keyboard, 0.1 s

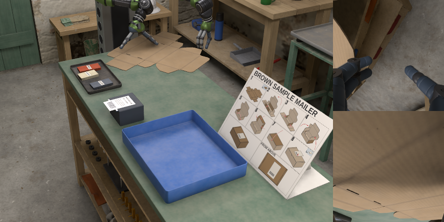R -153 1020 2239, 12 90 -41, 91 7 41, 126, tips 0 -104 126, 12 108 124, -12 104 128. L 211 1032 2291, -15 92 -35, 55 37 75, 55, tips 0 37 146, 12 -35 146, -12 -35 146. Base. Camera 1878, 0 54 84, 100 0 0

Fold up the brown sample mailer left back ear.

L> a2 f1 s4
